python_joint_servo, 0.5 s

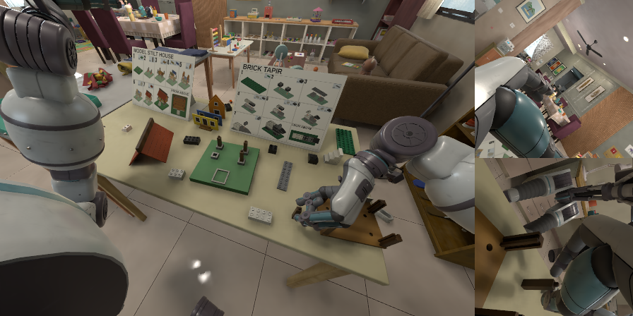R joints 110 42 -80 115 132 -84 -133, 491 4 59, -16 62 -76, -98 -18 6, 12, tips 21 35 153, 23 81 155, 8 54 92. L joints 41 43 47 142 1 -80 107, 506 662 438, 96 27 4, 27 -95 -17, 119, tips 21 13 152, 30 -130 154, 6 -130 154. Torso joints 268. Base. Head 34 48. Camera 247 44 455, 56 37 -74, 56 -83 0
right.servo_j([1.923, 0.732, -1.399, 2.011, 2.310, -1.466, -2.314])
right.gripper.move(0.012)
right.move_thumb(0.021, 0.035, 0.153)
right.move_index(0.023, 0.081, 0.155)
right.move_middle(0.008, 0.054, 0.092)
left.servo_j([0.724, 0.745, 0.823, 2.479, 0.019, -1.399, 1.866])
left.gripper.move(0.119)
left.move_thumb(0.021, 0.013, 0.152)
left.move_index(0.030, -0.130, 0.154)
left.move_middle(0.006, -0.130, 0.154)
torso.move(0.268)
base.move(0.000, 0.000, 0.000)
head.move(0.589, 0.831)

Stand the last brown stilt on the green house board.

right.servo_j([1.911, 0.731, -1.404, 2.008, 2.295, -1.463, -2.323])
right.gripper.move(0.000)
right.move_thumb(0.021, 0.046, 0.153)
right.move_index(0.025, 0.072, 0.155)
right.move_middle(0.009, 0.054, 0.092)
left.servo_j([0.724, 0.745, 0.823, 2.478, 0.019, -1.398, 1.866])
